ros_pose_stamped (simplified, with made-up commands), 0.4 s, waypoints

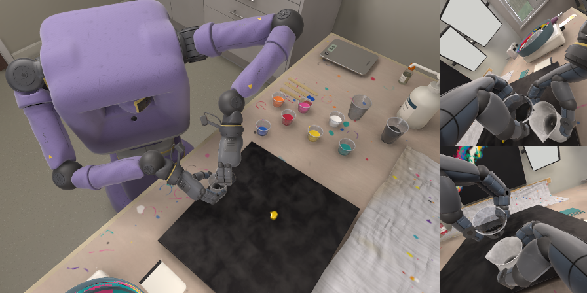R 548 190 78, -6 84 -53, 100 6 -1, 49, tips 17 7 106, 26 71 107, 7 71 107. L 563 214 149, 22 -2 -97, -90 38 -21, 40, tips 17 -8 106, 26 -64 107, 7 -64 107. Camera 968 53 889, -55 20 -81, 33 95 1
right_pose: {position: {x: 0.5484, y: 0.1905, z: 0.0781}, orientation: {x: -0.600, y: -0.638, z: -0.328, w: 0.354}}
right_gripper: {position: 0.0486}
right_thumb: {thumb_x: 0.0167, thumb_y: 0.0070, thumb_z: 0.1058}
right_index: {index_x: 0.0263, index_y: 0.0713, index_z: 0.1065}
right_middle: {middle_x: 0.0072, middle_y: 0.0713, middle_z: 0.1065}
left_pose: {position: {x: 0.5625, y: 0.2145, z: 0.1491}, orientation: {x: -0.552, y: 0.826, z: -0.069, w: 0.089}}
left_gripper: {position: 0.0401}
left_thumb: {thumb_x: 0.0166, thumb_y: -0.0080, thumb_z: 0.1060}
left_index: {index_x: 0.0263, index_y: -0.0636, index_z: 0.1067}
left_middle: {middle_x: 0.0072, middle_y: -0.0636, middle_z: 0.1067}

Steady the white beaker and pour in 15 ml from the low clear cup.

right_pose: {position: {x: 0.5483, y: 0.1906, z: 0.0776}, orientation: {x: -0.596, y: -0.636, z: -0.334, w: 0.358}}
right_gripper: {position: 0.0341}
right_thumb: {thumb_x: 0.0170, thumb_y: 0.0119, thumb_z: 0.1059}
right_index: {index_x: 0.0263, index_y: 0.0676, index_z: 0.1059}
right_middle: {middle_x: 0.0072, middle_y: 0.0686, middle_z: 0.1059}
left_pose: {position: {x: 0.5644, y: 0.2175, z: 0.1472}, orientation: {x: -0.563, y: 0.818, z: -0.112, w: -0.046}}
left_gripper: {position: 0.0261}
left_thumb: {thumb_x: 0.0172, thumb_y: -0.0131, thumb_z: 0.1061}
left_index: {index_x: 0.0263, index_y: -0.0607, index_z: 0.1060}
left_middle: {middle_x: 0.0072, middle_y: -0.0617, middle_z: 0.1060}
